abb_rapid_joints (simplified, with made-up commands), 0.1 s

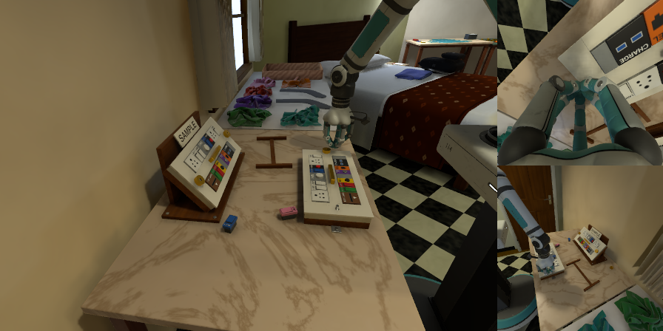R joints 46 30 117 0 33 -44, 386 -333 854, 0 0 -100, 100 -2 0, 2, tips 0 -9 144, 9 -2 144, 6 8 144, -5 7 145, -10 -3 144. Torso joints 669. Base. Camera 541 583 1294, 17 -84 -51, -99 -17 -5
MoveAbsJ [45.6,30.0,116.7,-0.1,33.2,-44.2], v10, fine, tool0;
g_MoveTo 2.2;
Set_thumb [0.0,-8.7,143.7];
Set_index [9.1,-2.4,144.3];
Set_middle [5.9,8.3,144.2];
Set_ring [-5.0,6.8,144.5];
Set_little [-9.8,-3.2,143.9];
Set_torso [669.0];
Set_base [0.0,0.0,0.0];

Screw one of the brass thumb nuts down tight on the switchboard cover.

MoveAbsJ [45.4,28.7,116.9,-0.3,34.3,-43.9], v80, fine, tool0;
g_MoveTo 0.0;
Set_thumb [0.0,-5.7,141.7];
Set_index [1.1,-0.3,139.8];
Set_middle [1.4,1.8,139.7];
Set_ring [-0.4,0.3,139.5];
Set_little [-2.3,-0.6,139.4];
Set_base [0.0,0.1,0.0];
